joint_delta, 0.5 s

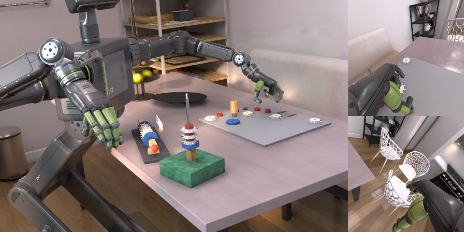R joints 94 112 -66 130 -96 84 -142, 298 -461 268, 0 0 -100, 94 -35 0, 96, tips 15 -12 123, 21 106 124, 4 106 125, -13 107 122, -28 104 102. L joints 88 74 -104 80 106 -32 20, 551 447 89, 10 -42 -90, -97 -26 1, 36, tips 15 -11 112, 15 -82 113, 6 -43 74, -10 -40 66, -21 -39 60. Torso joints 337. Base. Camera 816 -1284 604, -35 89 -30, 93 35 -8

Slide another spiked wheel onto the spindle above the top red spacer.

R500501499500500499500500 L471473475392531548506500t500500499i500500500m500500500r500500500l501500499 B500500500
